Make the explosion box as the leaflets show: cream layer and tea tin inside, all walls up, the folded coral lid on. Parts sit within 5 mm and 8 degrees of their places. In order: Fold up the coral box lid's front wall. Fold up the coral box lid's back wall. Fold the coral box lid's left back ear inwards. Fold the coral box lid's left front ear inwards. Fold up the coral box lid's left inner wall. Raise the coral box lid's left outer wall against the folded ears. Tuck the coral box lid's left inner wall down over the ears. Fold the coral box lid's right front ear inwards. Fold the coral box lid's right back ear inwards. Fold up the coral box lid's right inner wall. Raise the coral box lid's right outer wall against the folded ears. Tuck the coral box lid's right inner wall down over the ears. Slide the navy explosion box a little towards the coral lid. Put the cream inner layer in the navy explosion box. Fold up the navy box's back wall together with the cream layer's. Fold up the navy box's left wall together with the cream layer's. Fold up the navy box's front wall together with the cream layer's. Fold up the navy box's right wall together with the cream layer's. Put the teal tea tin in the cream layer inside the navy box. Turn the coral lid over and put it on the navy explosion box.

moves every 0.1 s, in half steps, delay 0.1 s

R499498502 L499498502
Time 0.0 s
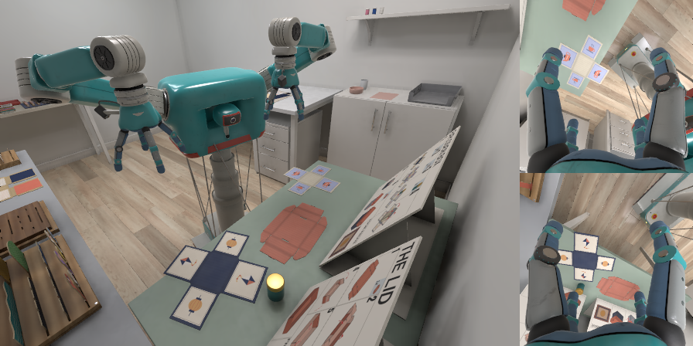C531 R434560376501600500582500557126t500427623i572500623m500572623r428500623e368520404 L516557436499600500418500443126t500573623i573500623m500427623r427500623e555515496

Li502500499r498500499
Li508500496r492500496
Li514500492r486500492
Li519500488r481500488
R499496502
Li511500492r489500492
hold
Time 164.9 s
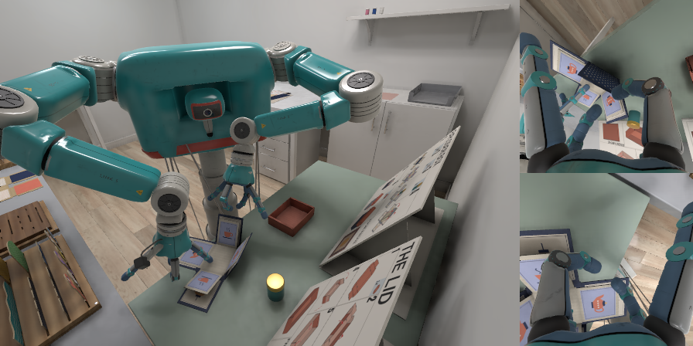C531 R443616342479597490458500591022t500483611i597500608m500518611r412500616e394523344 L478605377478592467561540568022t500518611i592500613m500482611r404500608e560532395

R494486516498548493500r492500494 L519498490508568481500
R496500520498564490500 L521498491510568482500
R495504522498570490500r497500497 L521498491510568482500
R496502523499570489500r497500498 L521498491508568481500
R495502525499568489500 L519498493508568481500
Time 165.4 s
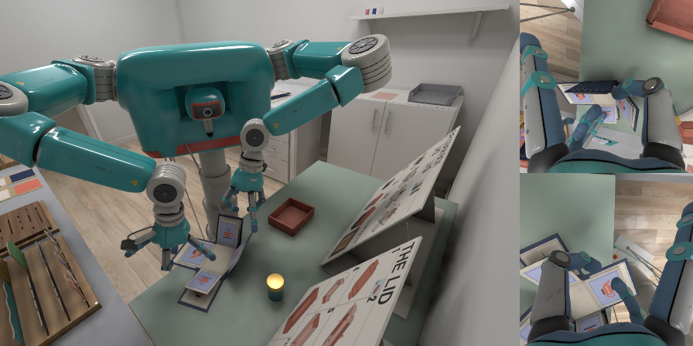C531 R442614346483599498507503600022t500483611i597500608m500518611r406500610e389524343 L484605375480597489596522519022t500518611i592500613m500482611r404500608e557517393

R495502522499568489500e472504500 L521498494511568481500
R496502523499568489500e476506501 L519498493511568481500
R496502523499568489500r499500499e470508501 L519500493508568481500
R494502523499568489500r498500498e472510502 L518500494508568481500
R494502523499570489500 L519500495510568482500
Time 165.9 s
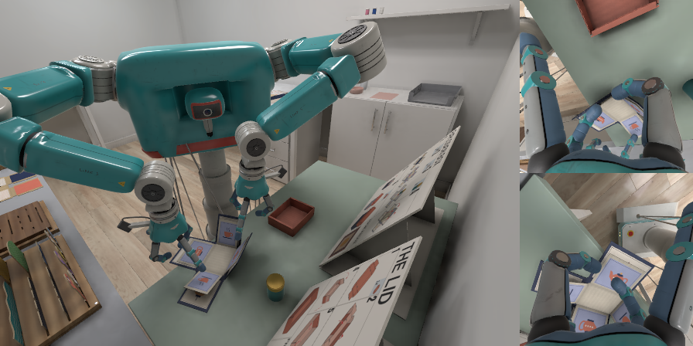C531 R441616352495600505566500575022t500483611i597500608m500518611r405500610e381526344 L490605373496600507591506458022t500518611i592500613m500482611r404500608e550514390

R496502523498568490500 L519498495510568482500
R495504525498568490500 L516504493507566482500
R495502525499570489500 L512514492507560482500
R495502525499570489500 L504534493506546487500
R496502523499568489500 L494554492504530493500
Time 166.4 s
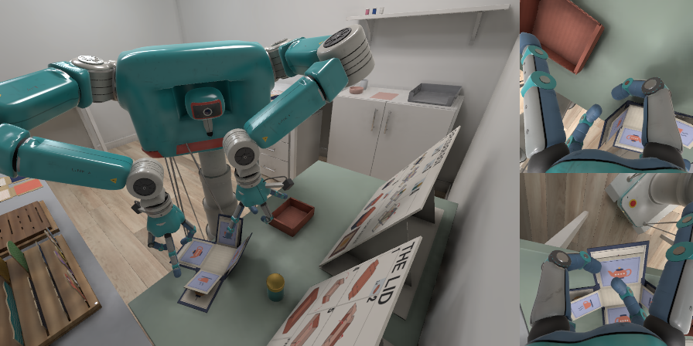C531 R440617359508600502598492520022t500483611i597500608m500518611r405500610e373531345 L495608371518598511552500414022t500518611i592500613m500482611r404500608e541518387

R498502524497568487500 L491544495501516496500
R495502525499568489500e477532509 L494518498
R496500517499550492500e486524507
Re497510503
hold
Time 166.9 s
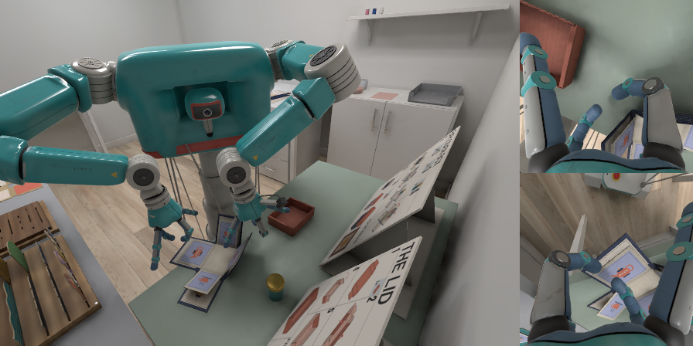C531 R440618364517598494593482468022t500483611i597500608m500518611r405500610e367537347 L493616369522597510543500410022t500518611i592500613m500482611r404500608e538522386

hold
R500498503500500500500
hold
L500504503
L502522504500498500500e496516499
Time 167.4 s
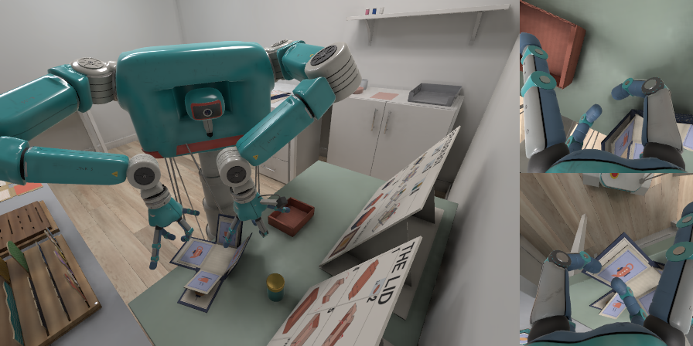C531 R440618364517598494593482467022t500483611i597500608m500518611r405500610e368537347 L493616369522597510543500410022t500518611i592500613m500482611r404500608e538523386

L505536504500496500500e491524498
L508532506
L509524508
L512522507
L514524509501500498500r502500502
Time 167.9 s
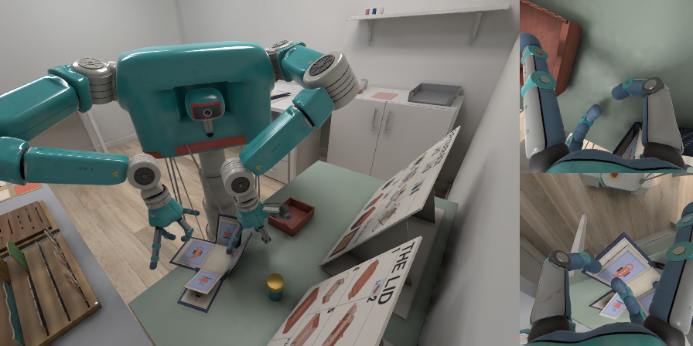C531 R440618364517598494593482468022t500483611i597500608m500518611r405500610e368537347 L495623370521597510544500410022t500518611i592500613m500482611r400500605e539527386

L509520508r505500505
Lr507500507
hold
Lr509500509
R498506499 Lr510500510
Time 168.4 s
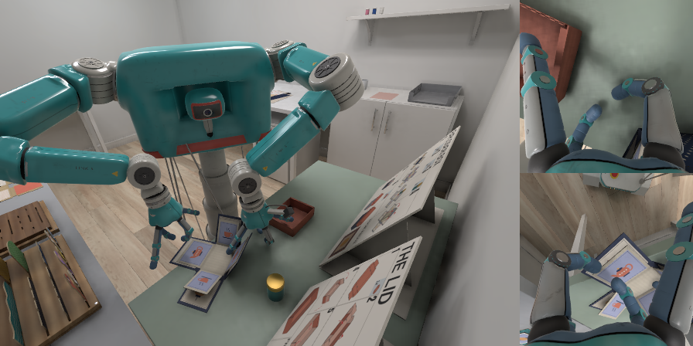C531 R440618364517598494593482468022t500483611i597500608m500518611r405500610e368537347 L496625371517598508544500410022t500518611i592500613m500482611r397500601e541528387

R497532500500498500500 Lr511500511
R497550500 L500508503r512500512
R501542498 Lr513500513
R505524497 L500508503
R511508496 Lr514500513
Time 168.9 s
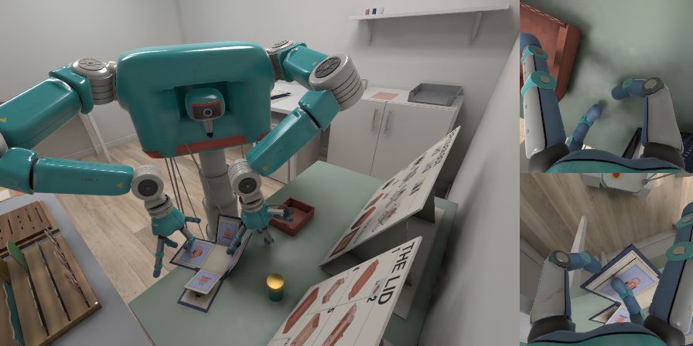C531 R440627364516598494593483468022t500483611i597500608m500518611r405500610e369544348 L496625371517598508545500410022t500518611i592500613m500482611r398500602e541528387

R515498494 L500508503r515500513
R512490495500500494500 Lr516500514
R507484498497500487500m500503502 Lr517500514
R504482498496500483500m500501501 Lr518500515
R503482500494500482500 Lr519500515
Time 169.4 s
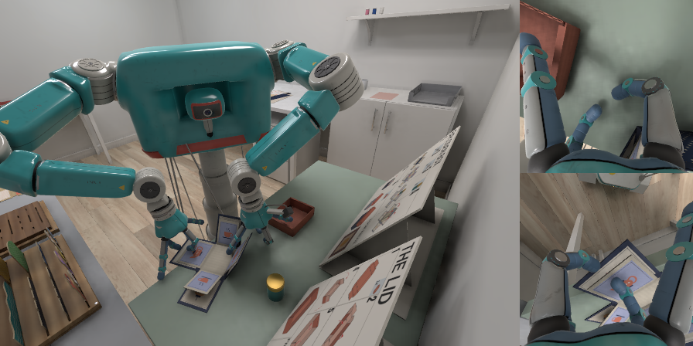C531 R442626363522597493592477469024t500480612i597500608m500518611r405500610e367544348 L495625371517598508545500410022t500518611i592500613m500482611r399500604e541528387

R504480498493500481500t500503499 L503510503r520500515
R504476498492500478500 Lr520500515
R507474498492500475500t500504499 Lr522500515
R510472498491500474500t500505498 Lr521500515
R514468496491500474500 L506512505
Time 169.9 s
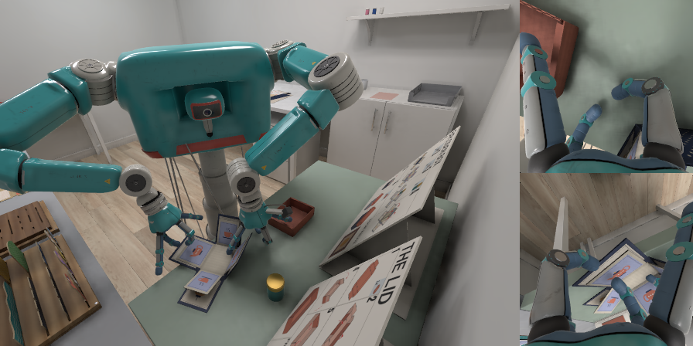C531 R443621362540591486586458471025t500479613i597500608m500518611r405500610e356545352 L495624370517598508544500410022t500518611i592500612m500482611r402500607e540528387

R518466494492500475500t500506497 Lr521500514
R525466492492500475500t500506497e481502510 L505512507r521500515
R529468490494500476500t500506498e488506508 Lr521500515
R536468488494500479500e496510505
R540472487494500482500t500501501e510514501 Lr520500513
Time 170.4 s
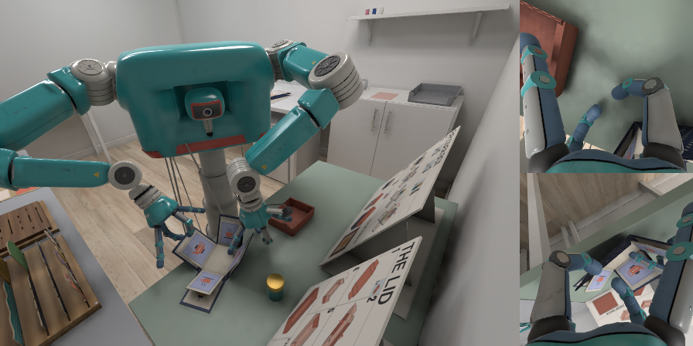C531 R448612361558579480575439474019t500486609i597500608m500518611r405500610e351546355 L495624370516598508545499411022t500518611i592500612m500482611r404500609e541527387

R546472486494500485500
R548474483496500486500t500499501 L504514508r519500512
R551482483495500488500t500499501 Lr518500512
R548492483495500488500t500499501
R544502485496500489500t500498501
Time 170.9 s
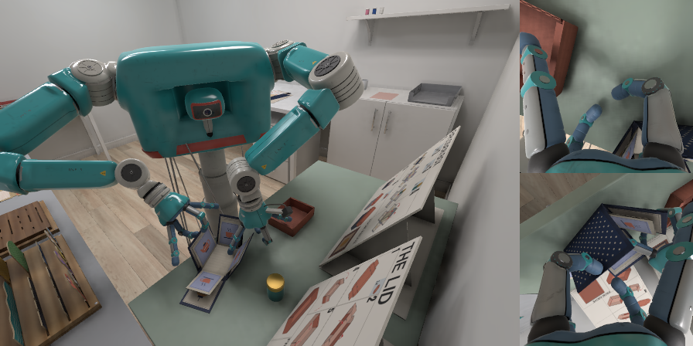C531 R461606356568570477566428478020t500484611i597500608m500518611r405500610e358551354 L495624370516598508545499411022t500518611i592500612m500482611r405500610e540527387

R537506487496500492500 Lr517500512
R529508490498500493500
R521508494 Lr517500512
R511504496
Rt500499501 L502514507r517500511
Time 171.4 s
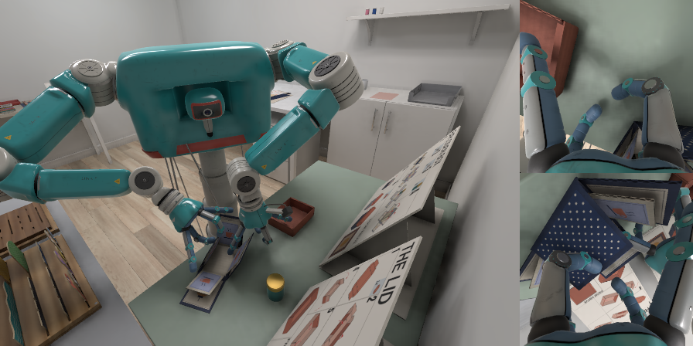C531 R470608354572565476561424479022t500483611i597500608m500518611r405500610e362556354 L495624370516598508545499411022t500518611i592500612m500482611r405500609e540527387

Lr516500511
hold
Rt500499500
hold
Lr515500510
R496498502 Lr514500510
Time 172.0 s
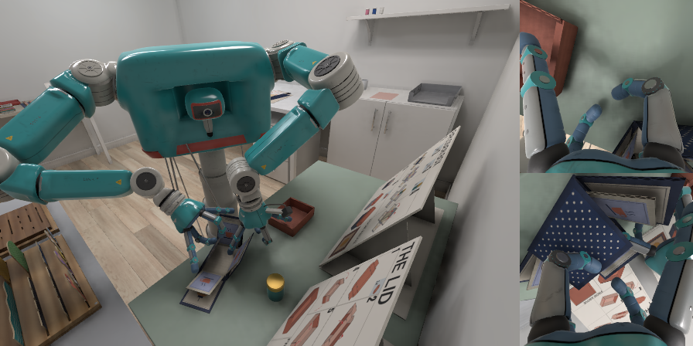C531 R470608353572565476561424479022t500482611i597500608m500518611r405500610e362556354 L495624370516598508545499411022t500518611i592500612m500482611r405500610e540527387

R482492506504500508500t500499501
R468488510506500515500 L504512508
R454488514506500518500 Lr514500510
R446496517506500518500e475460495 L502512507
R446504517506500515500e476470501 Lr514500510
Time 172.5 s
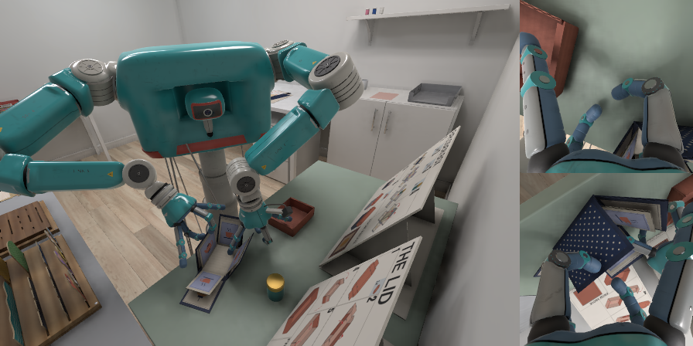C531 R460607357564574478570433476023t500482612i597500608m500518611r405500609e358547352 L495624370517598508545499411022t500518611i592500612m500482611r404500609e540527387

R452510517504500514500e476480503
R457512514504500514500e482484503
R461504512506500515500t500501500e488476498 Lr513500510
R468478510508500522500
R473462501507490526500t500497500m500503500
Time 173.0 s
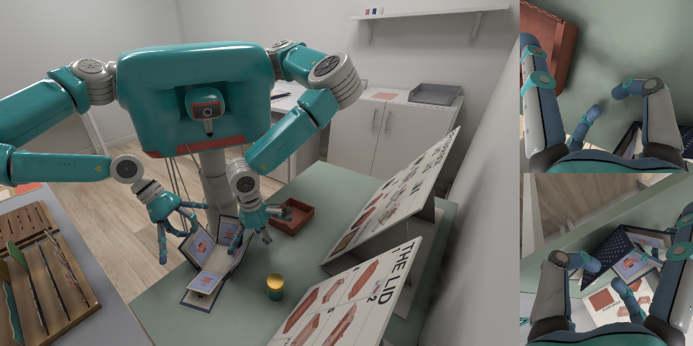C531 R448607361551584482579446473023t500482612i597500608m500518611r405500609e355539351 L495624370517598508545499411022t500518611i592500612m500482611r404500609e540527387

R478478474503464524500 Lr512500509
R480502449502444520500 L500512506
R482508441500440516500e533420486
R487508444498440514500e539440488 Le478512495
R493508447498440514500t500500499
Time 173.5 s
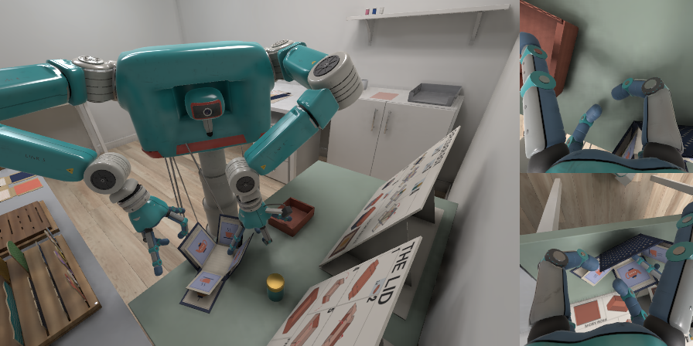C531 R443606349538592503592462513029t500479612i597500608m500521612r405500609e362518348 L495624370517598508545500411022t500518611i592500612m500482611r404500609e540527387

R498512446498438514500
R510516448497436513500
R523520451495432512500
R537524453492430509500
R547528453491430508500 Lr512500508
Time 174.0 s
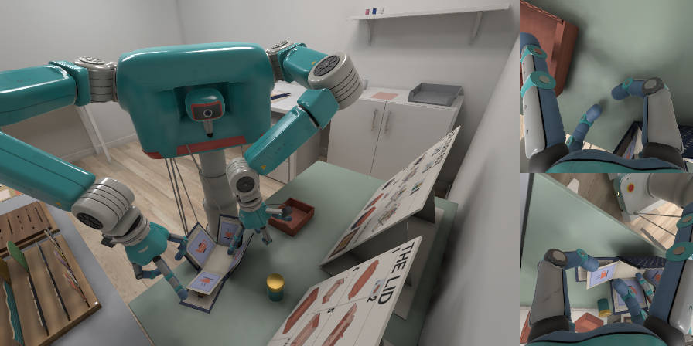C531 R447612335520596517571474566029t500479611i597500608m500521612r405500609e376525344 L495624370517598508545500411022t500518611i592500612m500482611r404500609e540527387

R551530452491430508500e598540496
R552528450491430508500 Lr511500508
R538520464491448505500 Lr513500509
R516508487
R501498496497496500500
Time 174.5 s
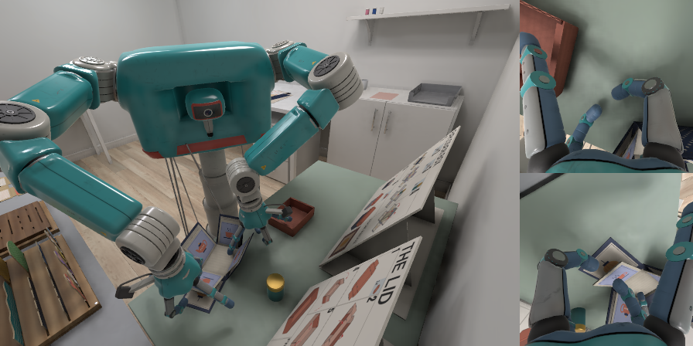C531 R458618326505598517532482593029t500479611i597500608m500521612r405500609e396533344 L495624370517598508545500411022t500518611i592500612m500482611r404500609e540527387

hold
hold
R503516497 Lr512500509
R506542492498498499500t500501500m500499499r499500499
R506550492m500498499
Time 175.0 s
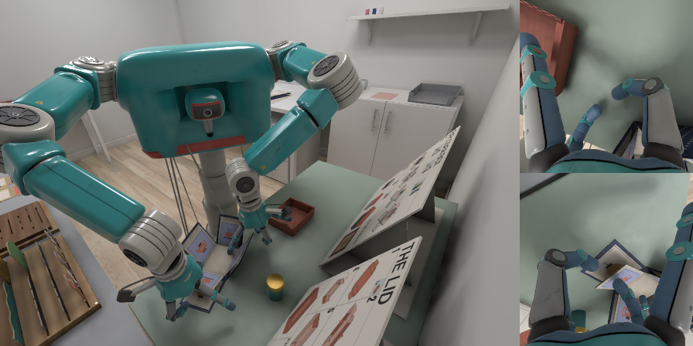C531 R458622325505599516531483594028t500479611i597500608m500521611r405500609e398537345 L495624370517598508545500411022t500518611i592500612m500482611r404500609e540527387

R502534494t500503498i497500502m500494497r501500500
R500516503t500501500i499500501m500498500r499500499
R503506515t500502500i498500502m500495498r500500499 Lr513500510
R505500519506500500500t500505499i496500504m500492496r501500501
R503492513510500498500t500507497i495500504m500490494r504500503
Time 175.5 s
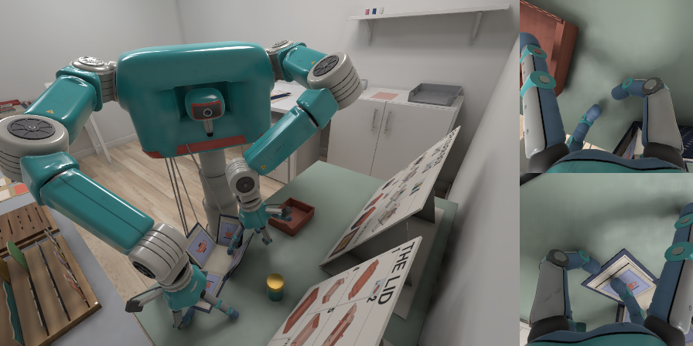C531 R459627326506598517531483594019t500482610i595500610m500515609r408500612e399540346 L495624370517598508545500411022t500518611i592500612m500482611r404500609e540527387

R502486507514500496500t500507497i495500504m500492496r505500504 Lr512500509
R502484507518500494500t500500501i504500497m500506504r496500496 Lr511500509
R502484510521498494500t500499502m500509506
R502482510522498492500r494500495e506508502
R502478510525500492500t500502500 Lr512500509
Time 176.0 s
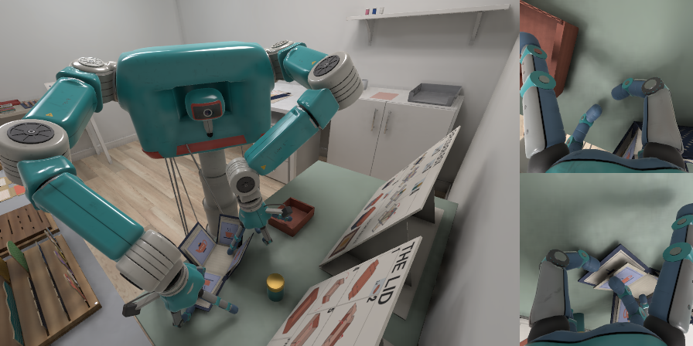C531 R459623326510594532529467590024t500479613i595500610m500516610r408500612e399542346 L495624370517598508545500411022t500518611i592500612m500482611r404500609e540527387

R502474510525500492500t500504499 Lr513500510
R504472514525500492500t500505498
R506472518526500491500t500506497 Lr512500509
R508470525528498492500t500507497 Lr512500509
R510470532526498493500t500507498 Lr512500509
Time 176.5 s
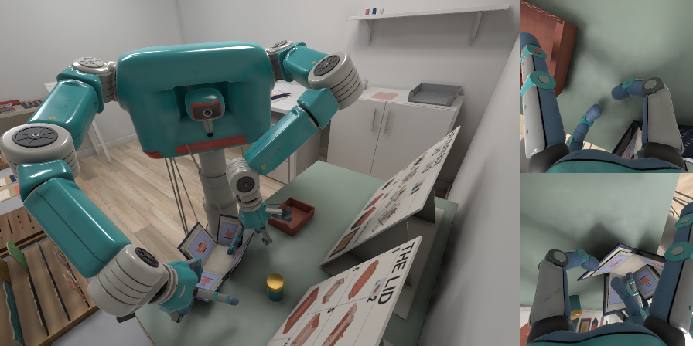C531 R460615328517584551526446580023t500481610i596500609m500518611r404500609e401544347 L495624370517598508545500410022t500518611i592500612m500482611r405500610e540527387

R513472537522500492500 Lr511500508
R515474541519500493500
R517476548518498494500t500498504 Lr510500508
R519476552517498496500t500495505 Lr509500507
R517482554515500497500t500493507e486498498 Lr509500507
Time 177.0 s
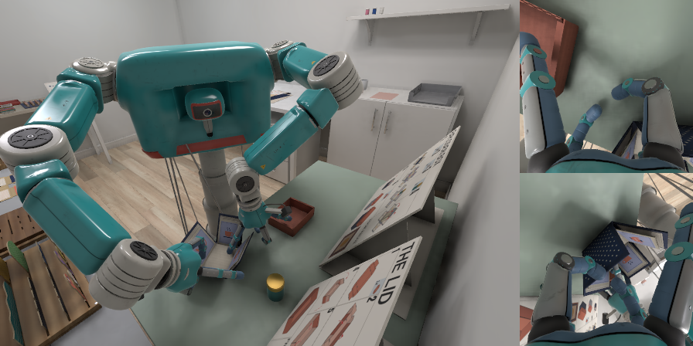C531 R464608339521573565522432570018t500486609i596500609m500518611r404500609e398545347 L495624370517598508544500410022t500518611i592500612m500482611r404500609e540527387

R514488551513500497500t500495504e484496500
R514496548511500496500t500496503
R514504543511500496500
R510508535508500496500
R508508528505500497500 Lr507500505
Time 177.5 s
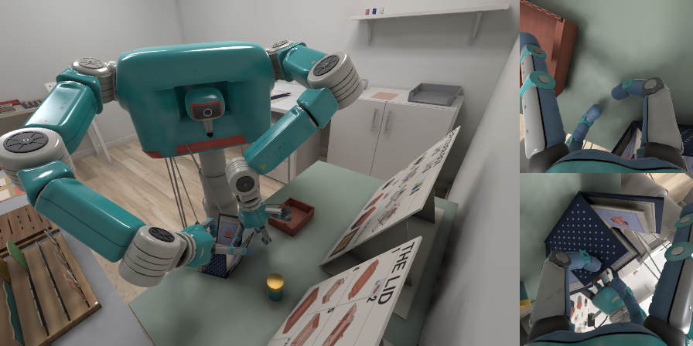C531 R467607352523566572520425563023t500481613i596500609m500518611r404500609e396547347 L494624370517598508544500410022t500518611i592500612m500482611r406500610e540527387

R506506518
Rt500500499 Lr507500505
R500498500502500501500t500501499 Lr506500504
Rt500501498 Lr506500504
Lr506500504
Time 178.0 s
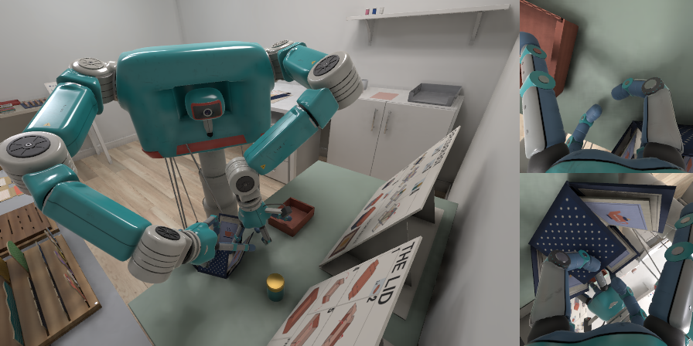C531 R468608354523565573520424561023t500481612i596500609m500518611r404500609e396548348 L494624370517598508544500410022t500518611i592500612m500482611r406500610e540527387

Rt500501499 Lr506500503
Lr505500503
Li503500497r505500502
R496496492494500500500 Lr507500504
R492490478487500503500t500501500 Lr508500505
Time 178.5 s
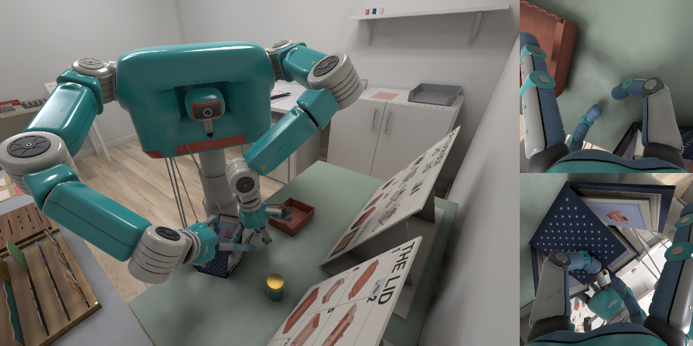C531 R468608353523566572520425563022t500482611i596500609m500518611r404500609e396547347 L494624370517598508544500410022t500518611i592500612m500482611r405500608e540527387

R488488461485500506500 Lr506500504
R484490450484500507500
R481498445483500504500
R481508448486500504500t500499500e510486498
R485514453486500504500
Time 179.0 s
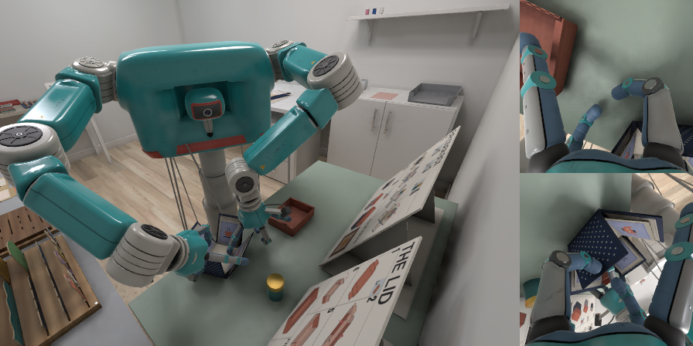C531 R463608340520576561524435573021t500483611i596500609m500518611r404500609e397542346 L494624370517598508544500410022t500518611i592500612m500482611r405500609e540527387

R489512457486500504500 Lr505500504
R488494464482500506500
R490466471475500508500t500499500m500501500
R481450466468514513500t500497500m500503500 Lr506500505
R466454456467536517500
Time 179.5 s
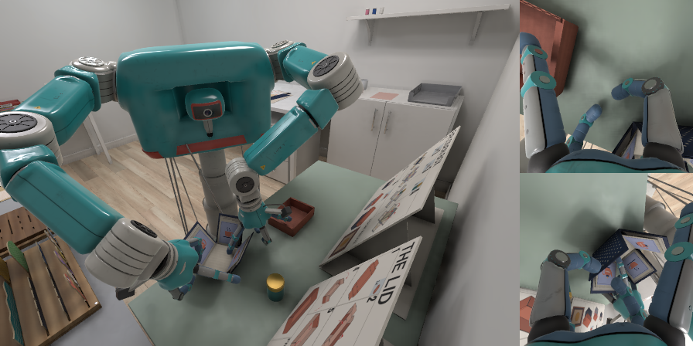C531 R460603330516589543531454583024t500481611i596500609m500518611r404500609e394534344 L495624370517598508544500410022t500518611i592500612m500482611r404500608e540527387

R457460451468550520500e445430493 Lr507500506
R456460450466554519500e456426497
R468470463476540513500m500501500 Lr508500507
R484486484489518507500 Lr509500508
hold
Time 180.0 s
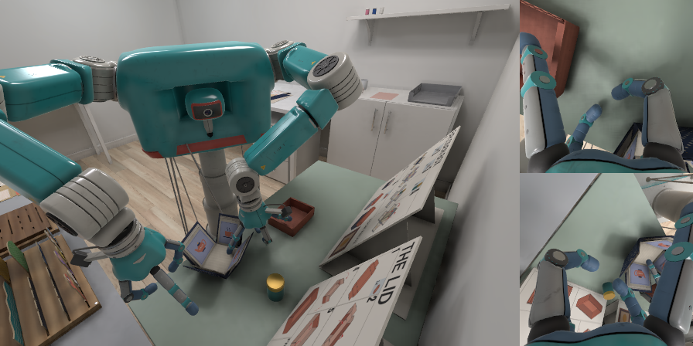C531 R451596319514598515565480573028t500479611i596500609m500521611r404500609e384519343 L495624370517598508544500410022t500518611i592500612m500482611r402500607e540527387

Lr507500507
Lr508500507
hold
Lr509500508
Lr510500508
hold
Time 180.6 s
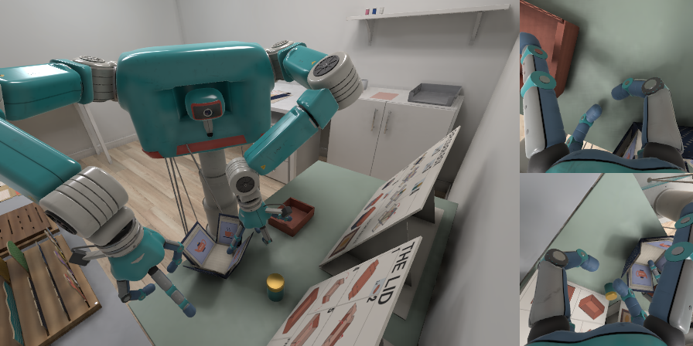C531 R451596319514598515565480573029t500479611i596500609m500521611r404500609e384519343 L495624370517598508544500410022t500518611i592500612m500482611r404500608e540527387

Lr508500507
Lr507500505
Lr507500506
Lr508500507
hold
hold
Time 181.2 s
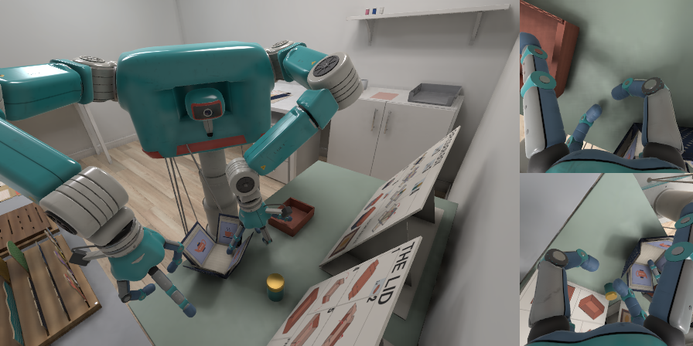C531 R451596319514598515565480573029t500479611i596500609m500521611r404500609e384519343 L495624370517598508544500410022t500518611i592500612m500482611r402500607e540527387

Lr507500506
hold
Lr507500506
Lr508500507
Lr507500506
hold
Lr507500505
L493496499
L481474492r507500505
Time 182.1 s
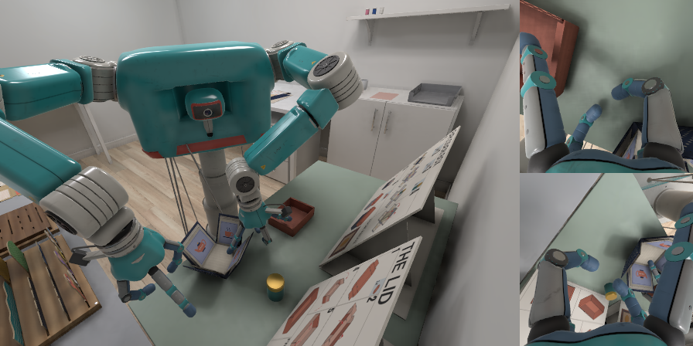C531 R451596319514598515565480573029t500479611i596500609m500521611r404500609e384519343 L495624370517598508544500410022t500518611i592500612m500482611r404500609e539527386

L479456490r506500504
L488448495r502500500
L500436487500484497500r494500495
Re500498500 L511418465494456500500r492500494e518450507
L517420449490440502500r491500493e524454509
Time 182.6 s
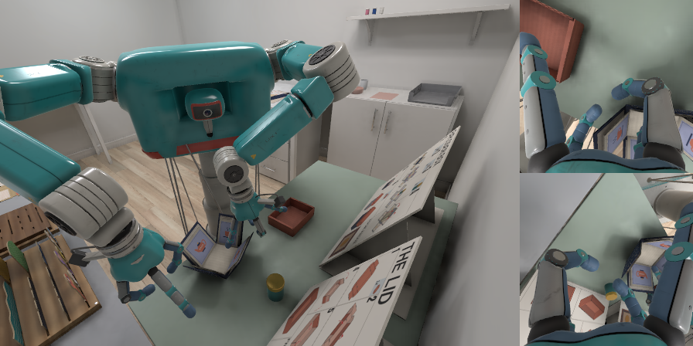C531 R451596318514598515565480573029t500479611i596500609m500521611r404500609e384519343 L492610366520597511553499415022t500518611i592500612m500482611r413500616e539518386

L517436446489436504500r494500495e519468508
L512458461493450502500e513484506
L506480484497478500500r497500497e502492501
Lr494500495
hold
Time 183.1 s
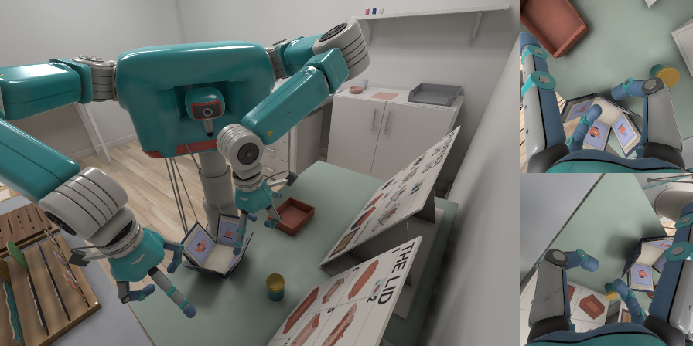C531 R451596318514598515565480573029t500479611i596500609m500521611r404500609e384519343 L495599357513598512582496443022t500518611i592500612m500482611r408500613e541513388

hold
Lr498500498
hold
hold
L500500503r498500498
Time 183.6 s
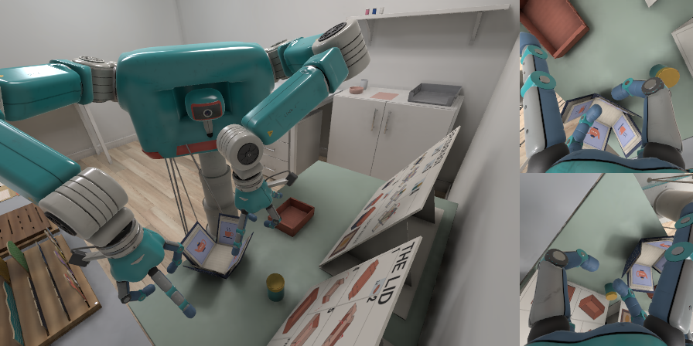C531 R451596318514598515565480573029t500479611i596500609m500521611r404500609e384519343 L495598357513598512582496443022t500518611i592500612m500482611r405500610e541513388

hold
hold
L501496498499494502500
L508490475495470503500
L516486453492444504500
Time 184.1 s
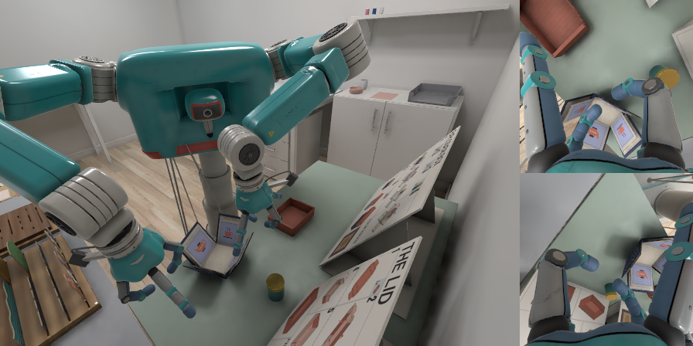C531 R451596318514598515565480573029t500479611i596500609m500521611r404500609e384519343 L496598354511599511587496451022t500518611i592500612m500482611r405500610e542513388

L518490445489432504500
L518496442487430503500e496502499
L516498443489430504500
L516496443489430504500
L519498443489428504500
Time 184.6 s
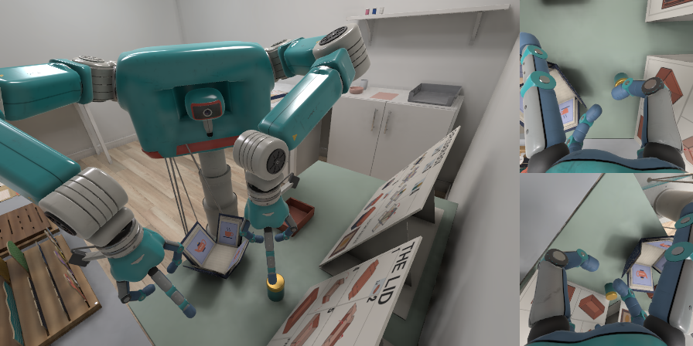C531 R451596318514598515565480573029t500479611i596500609m500521611r404500609e384519343 L500597338502600506599497515022t500518611i592500612m500482611r405500610e542516387

L517496446487434503500
L509496468490460502500
hold
L502498501500498500500
hold
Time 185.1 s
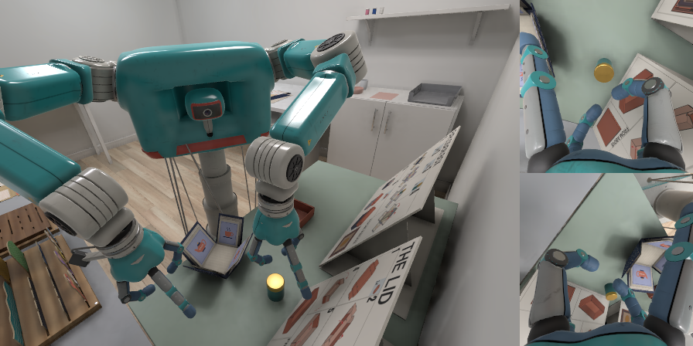C531 R451596318514598515565480573029t500479611i596500609m500521611r404500609e384519343 L503597330500600500589500546022t500518611i592500612m500482611r405500610e541518387

hold
L499496502i504500496r498500498
Lt500506505i501500499m500493506r501500501
Lt500521512i494500504m500477513r509500506
Lt500542513i489500507m500460514r517500511
Lt500545507i485500509m500454507r519500511
